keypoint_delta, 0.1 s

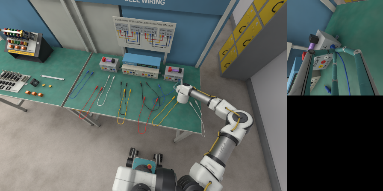R 328 936 649, 16 54 82, -11 84 -53, 1, tips 0 -6 198, 7 2 198, -7 2 198. Base. Camera 986, 0 88 48, 100 0 0

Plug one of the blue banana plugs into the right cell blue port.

R500498497501488508498510494t500491502i505504501m494504501 B500500500
